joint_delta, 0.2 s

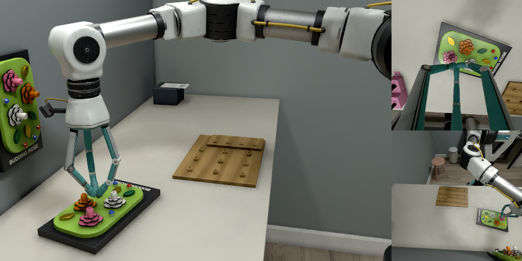R joints 102 13 -101 65 -80 84 -16, 630 37 871, 0 0 -100, -38 -93 0, 0, tips 0 -6 200, 5 3 200, -5 2 200. Torso joints 275. Base. Camera 243 655 1260, 25 -90 -35, -96 -27 -1

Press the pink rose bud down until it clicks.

R497487500486500499499500t500505498i493495497m508496497 B500500500
